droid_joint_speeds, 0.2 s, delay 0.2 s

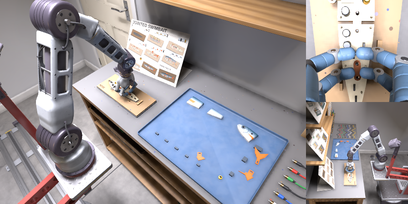R joints -10 20 126 24 34 -12, 727 135 30, -1 23 -97, 100 3 0, 0, tips 18 -10 130, 18 7 130, -18 12 131, -18 -12 131. Torso joints 303. Base. Camera 290 -616 806, 44 54 -72, 70 -71 -9

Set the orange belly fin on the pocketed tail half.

[0.00, -0.09, -0.02, -0.06, 0.10, 0.08, 0.88, 0.000, 0.000, 0.000, 0.000, 0.000, 0.000, 0.000, 0.000, 0.000, 0.000, 0.000, 0.000, 0.000, 0.000, 0.000, 0.00]
